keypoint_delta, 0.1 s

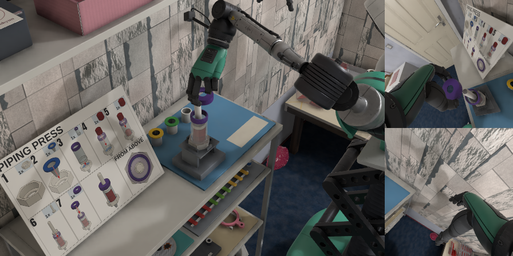R 273 727 1476, 0 100 0, -81 0 59, 96, tips 15 -12 123, 21 106 124, 4 106 125, -13 107 122, -28 104 102. L 21 759 1010, 1 100 1, 50 -1 87, 53, tips 15 -9 124, 24 -77 125, 6 -76 125, -10 -42 56, -22 -42 51. Camera 1051, 0 66 76, 100 1 0

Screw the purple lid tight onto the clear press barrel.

R500500500 L498502503493500487508500512t501486499i499506499m500508498r500500500l501500500
